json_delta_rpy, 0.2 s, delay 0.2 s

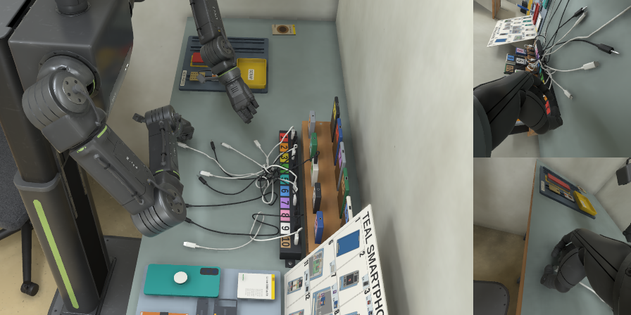R 199 146 6, -15 7 -99, 40 92 0, 9, tips 15 24 90, 15 55 92, 5 36 62, -8 34 54, -18 33 48. L 404 202 68, 45 13 -88, -30 95 -1, 6, tips 14 -26 90, 15 -53 92, 5 -37 62, -9 -34 55, -18 -32 50. Base. Camera 492 -991 1109, -7 70 -71, 99 11 0

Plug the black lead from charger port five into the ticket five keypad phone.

{"right": {"position": {"x": 19.7, "y": -28.9, "z": 13.4}, "rotation": {"roll": 0.4, "pitch": 1.1, "yaw": -1.0}, "little": {"little_x": -0.5, "little_y": 1.0, "little_z": 0.7}}}
